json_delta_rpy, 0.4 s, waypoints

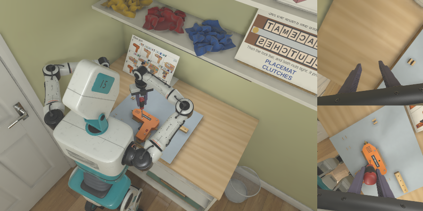R 430 -36 221, 0 0 -100, 70 -72 0, 32. L 515 270 92, 0 0 -100, 53 -85 0, 55. Base. Camera -336 -453 1342, 56 22 -79, 42 -91 4

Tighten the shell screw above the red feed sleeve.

{"right": {"position": {"x": -0.3, "y": -0.1, "z": 0.5}, "rotation": {"roll": 0.1, "pitch": 0.1, "yaw": 51.1}, "grip": 0.17}, "left": {"position": {"x": -0.1, "y": 0.0, "z": 0.0}}}
